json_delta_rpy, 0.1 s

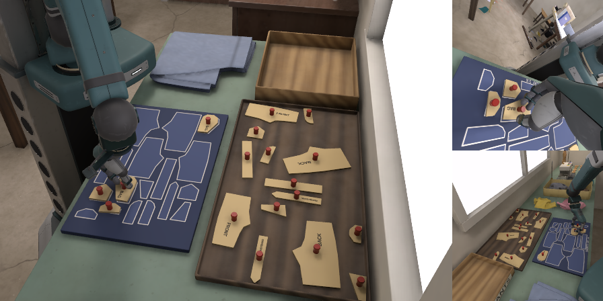R 409 -149 42, 19 17 -97, -98 9 -18, 20, tips 15 30 124, 24 66 126, 6 64 125. Base. Camera 1023 -493 738, -50 55 -67, 74 67 0

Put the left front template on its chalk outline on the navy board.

{"arm": {"position": {"x": 1.7, "y": 1.4, "z": 7.4}, "grip": 0.20, "thumb": {"thumb_x": 1.0, "thumb_y": -0.1, "thumb_z": 0.0}, "index": {"index_x": -0.9, "index_y": -1.4, "index_z": 0.2}}}
